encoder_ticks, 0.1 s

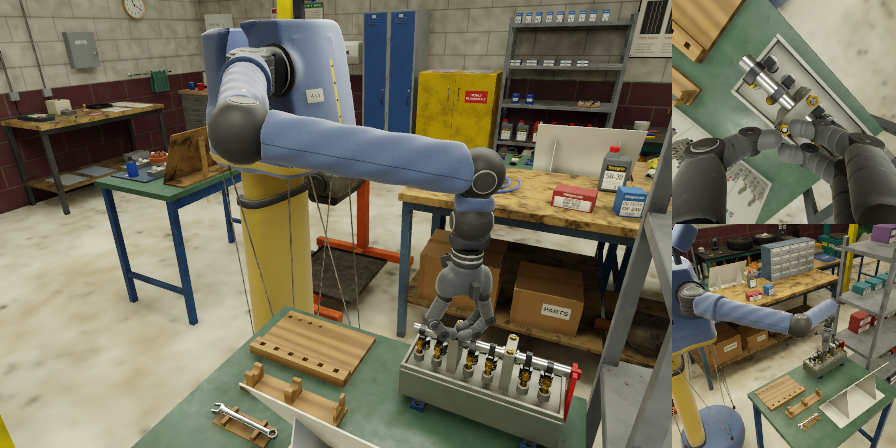R joints 83 46 -94 83 -81 -4 75, 842 -384 178, -1 0 -100, 62 79 0, 0, tips 0 -14 159, 15 14 161, -15 3 157. Torso joints 888. Camera 1124 -1098 763, -59 70 -41, 77 64 -2
2998,2567,979,2991,1125,2006,2905,0,0,-14,159,15,14,161,-15,3,157,888

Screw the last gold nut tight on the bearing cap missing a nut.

2982,2573,1004,2996,1115,1995,3181,0,0,-6,155,15,1,154,-15,4,157,888
